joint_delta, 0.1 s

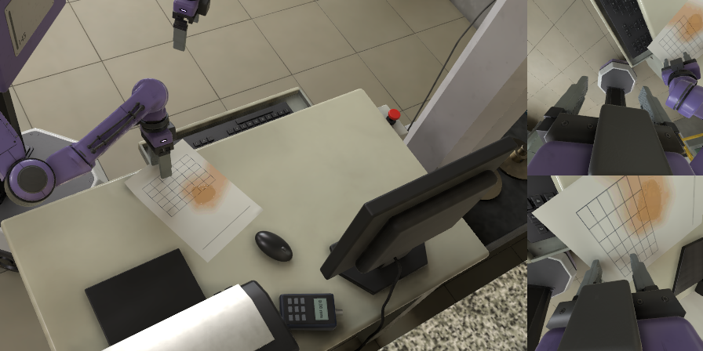R joints 58 33 106 105 -5 131 153, 500 -138 34, 26 -28 -92, 63 -67 39, 53. L joints 160 5 27 100 7 -76 52, 469 105 277, 0 0 -100, 0 -100 0, 94. Torso joints 723. Camera 729 -917 1325, 2 55 -84, 95 25 18

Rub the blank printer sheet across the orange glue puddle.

R475487577424568485502506
